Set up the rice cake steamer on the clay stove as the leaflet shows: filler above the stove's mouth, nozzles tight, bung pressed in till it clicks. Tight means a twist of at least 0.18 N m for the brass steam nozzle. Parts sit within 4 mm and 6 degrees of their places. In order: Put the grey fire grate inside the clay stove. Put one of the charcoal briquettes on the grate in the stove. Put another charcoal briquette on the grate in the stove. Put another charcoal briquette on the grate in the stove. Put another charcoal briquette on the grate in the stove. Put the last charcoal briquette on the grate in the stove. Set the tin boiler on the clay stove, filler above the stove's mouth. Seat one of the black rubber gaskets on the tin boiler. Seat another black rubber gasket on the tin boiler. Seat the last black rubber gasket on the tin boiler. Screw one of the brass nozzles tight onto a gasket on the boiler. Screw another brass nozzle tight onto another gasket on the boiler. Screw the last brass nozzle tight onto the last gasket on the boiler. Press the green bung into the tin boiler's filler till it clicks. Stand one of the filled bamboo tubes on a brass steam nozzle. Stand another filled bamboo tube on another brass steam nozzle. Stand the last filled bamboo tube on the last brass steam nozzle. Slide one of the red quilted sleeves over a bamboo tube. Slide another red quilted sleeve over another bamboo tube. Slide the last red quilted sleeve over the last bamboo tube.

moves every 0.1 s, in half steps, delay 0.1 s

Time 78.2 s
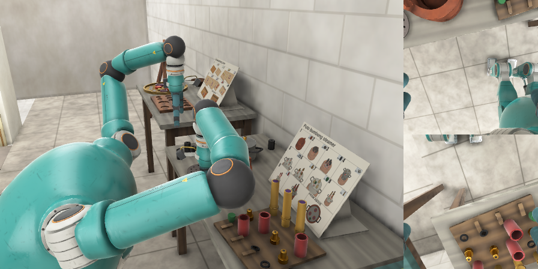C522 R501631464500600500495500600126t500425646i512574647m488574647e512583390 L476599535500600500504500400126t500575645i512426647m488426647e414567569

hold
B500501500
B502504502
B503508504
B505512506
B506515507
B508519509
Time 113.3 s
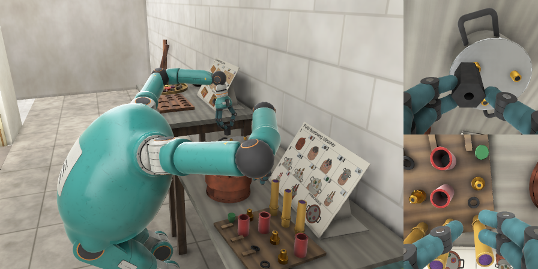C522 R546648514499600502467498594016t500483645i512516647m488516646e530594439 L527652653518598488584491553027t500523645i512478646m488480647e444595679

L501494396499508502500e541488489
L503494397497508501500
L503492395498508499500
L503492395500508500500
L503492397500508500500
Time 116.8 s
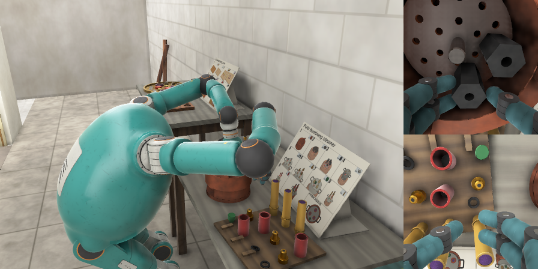C522 R546648514499600502467498594016t500483645i512516647m488515646e530594439 L528667561512598485594493532032t500525645i512476646m488477647e501597641

Lm500498500
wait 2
L500480500
L498460504
L494448519502500501500t500501500
L489448541501500503500
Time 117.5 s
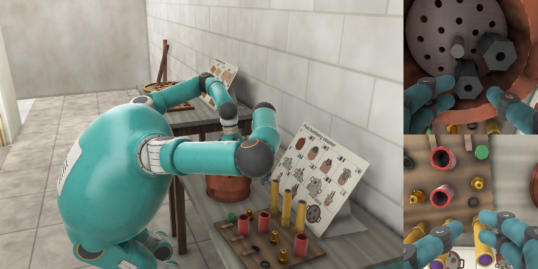C522 R546648514499600502467498594016t500483645i512516647m488515646e530594439 L528662562512598485594493532033t500526645i512475646m488475647e501595641

L483462566503500503500
L477478584503500503500
L472488590503500503500e437492567
L473492593505500504500e433496565
L473494593505500504500e428496561
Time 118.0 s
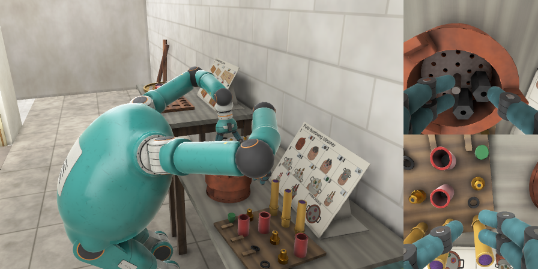C522 R546648514499600502467498594016t500483645i512516647m488515646e530594439 L522654582510599488595494532034t500527645i512475646m488475647e488590655

L473494593504500506500
L473498593
L474504591505500504500
L478516578
L483530560503500503500
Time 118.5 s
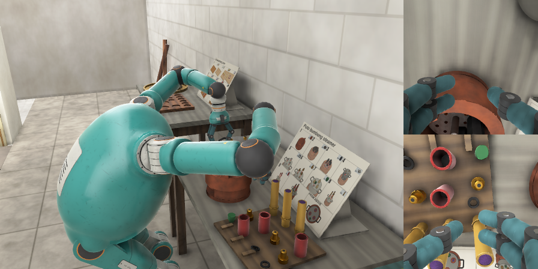C522 R546648514499600502467498594016t500483645i512516647m488516646e530594439 L516654606507599491595496532034t500527645i512475646m488475647e468591670

L489536537503500503500
L495534517504500502500
L499522506
hold
hold
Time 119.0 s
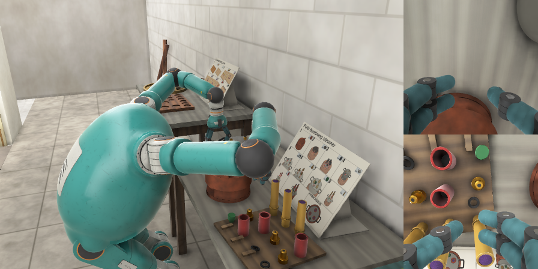C522 R546648514499600502467498594016t500483645i512516647m488516646e530594439 L514662614506600493595497532034t500527645i512475646m488475647e461595674

hold
R500496500 L501494498
R500484500e504502502 L501484498e501502503
R500468500e506498501 L500470500e500500504
R500456500e504484502 L500456500e498490504
R500448500501500498500e505482504 L500446500501500498500e499486502
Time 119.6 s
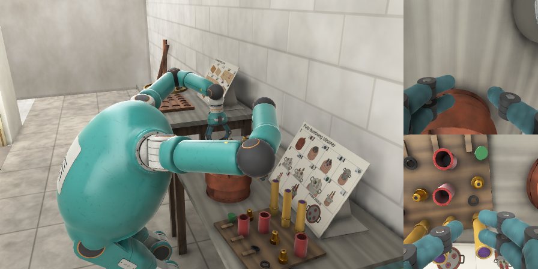C522 R546642514500600503467497594016t500483645i512516647m488516646e530594439 L514656613506600493595497532034t500527645i512475646m488475647e462595674

R500448500e503478503 L500446500e498480499
R500450500e500470504 L500450500e498472499
R500454500e498466504 L500456500e497470497
R500460500e498470504 L500462500e497472497
R500466500e497474503 L500464500e495476496
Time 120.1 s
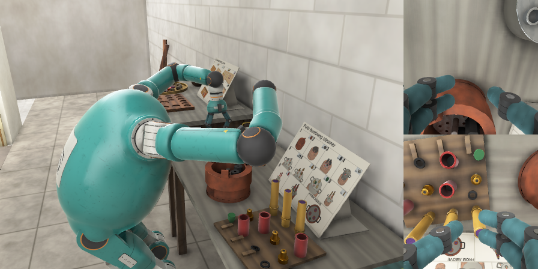C522 R546629514500600503467497594016t500483645i512516647m488516646e530587440 L514643613507600493595496532034t500527645i512475646m488475647e461589674

R500462500e497472503 L500462500e495472496
R500456500e495466502 L500456500e493466495
R498464499e495470502 L498464499e494472493
R498468499e494478504 L498468499e494478493
R502472501e493480506 L500474500e493480491
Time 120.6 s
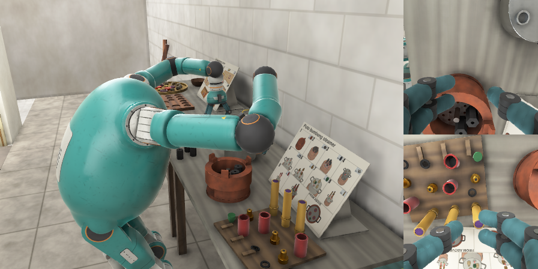C522 R546619513500600503467498594016t500483645i512516647m488515646e529579441 L513632613507600493595496532034t500527645i512475646m488475647e460581673

R502488501499502502500e493490506 L500490500499500502500e493490491
R500504500e498506504 L500504500e498506495
R500508500 L500506500499500502500
hold
hold
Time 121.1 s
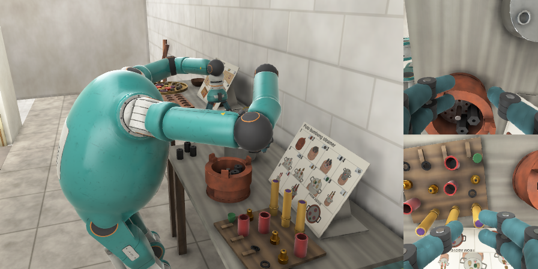C522 R546618514499600502468498595016t500483645i512516647m488516646e529578442 L514631613505600492595498532034t500527645i512475646m488475647e459580671

hold
L494482508t500501500i500498500m500499500
L487468521502498501500
L471486542506492501500i500499500
R500498500 L458518563508486501500m500499500
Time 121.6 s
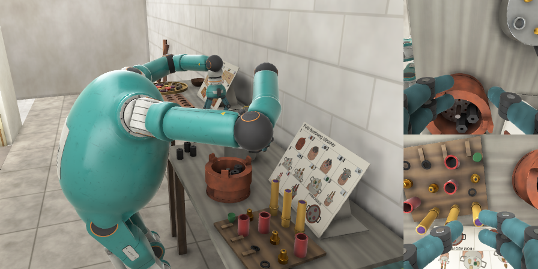C522 R546617514499600502468498595016t500483645i512516646m488516646e528577442 L512627616506600494594497533036t500527645i512474647m488474647e457578672

L452544573510484502500
L451554575510482502500
L451560575512482503500
L453560575512482503500
L451560575512482503500
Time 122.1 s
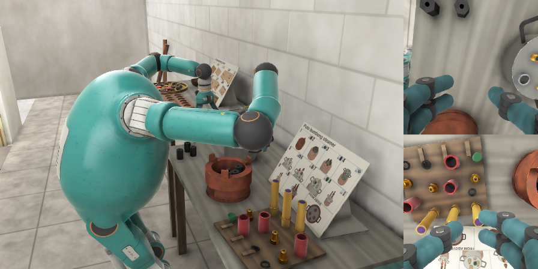C522 R546617514499600502468498595016t500483645i512516647m488516646e528577442 L499640636504600504588495547037t500527646i512474647m488474647e438576678

L451560575512480503500
L453560575512480503500
L453560575511482505500
L453560575511482505500
L452560573511482505500
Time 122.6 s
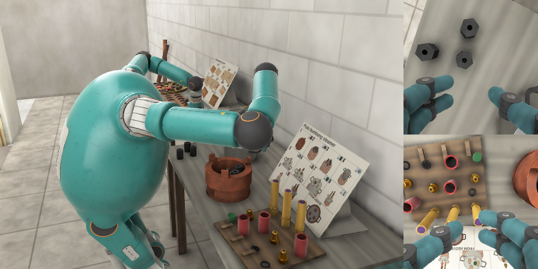C522 R546617514499600502468498595016t500483645i512516647m488516646e528577442 L486657657499599514579492561037t500527646i512474647m488474647e424575679

L457556566511482505500
L462550558509486504500
L474544541507488503500
L485536526506492502500
L493520510504496502500
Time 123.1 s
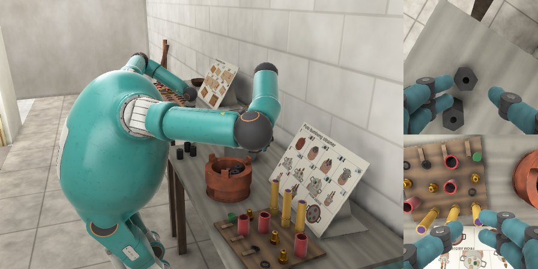C522 R546617514500600502468498595016t500483645i512516647m488516646e528577442 L476671672492597521570490571037t500527646i512474647m488474647e419576679

L499506502
hold
L500500500
L500502500
L501512498498496499500
L502524496498492499500e513510501
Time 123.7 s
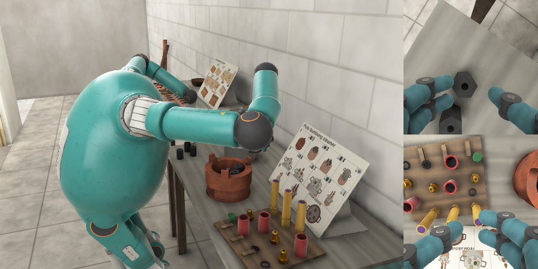C522 R546617514500600502468498595016t500483645i512516647m488516646e528577442 L476673673492597522569489572037t500527646i512474647m488474647e419578679

L500534496
L501536498500498500500
L500532500
L500524500
L500512500
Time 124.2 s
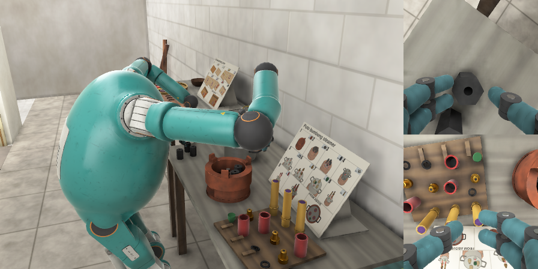C522 R546617514499600502468498595016t500483645i512516646m488515646e529577442 L476681672491597521566490575037t500527646i512474647m488474647e422582680

L500504500
hold
Lt500496500i500504500m500505500
Lt500495500i500505500
Lt500495500i500505500m500505500
Lt500495500i500505500m500506500
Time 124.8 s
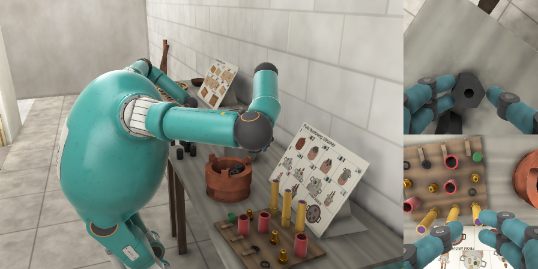C522 R546617514500600502468498595016t500483645i512516647m488516646e528577442 L476682672491597521566490574031t500525645i512476647m488477647e423583680

Lt500500499i500500499m500506500
Lt500497499i500502499m500502499
Lt500494498i500504499m500503498
hold
Li500505499m500502499
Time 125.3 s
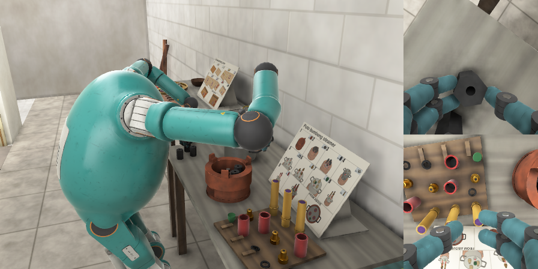C522 R546617514500600502468498595016t500483645i512516647m488516646e528577442 L476682672491597521566490574026t500522645i512478646m488481646e423583680

hold
Lt500495499i500506499m500503500
hold
hold
L501478498
L502454494
